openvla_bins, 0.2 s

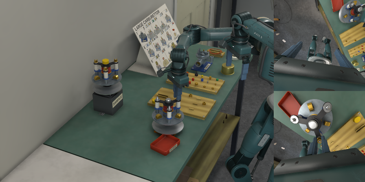R 186 23 1938, 2 85 52, -45 -45 77, 14. L 394 -85 1677, 2 85 52, -29 -49 82, 110. Base. Camera 1198, -2 -85 -52

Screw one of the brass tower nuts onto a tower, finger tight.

128 128 128 129 151 142 19 128 128 128 128 128 128 255 128 128 128
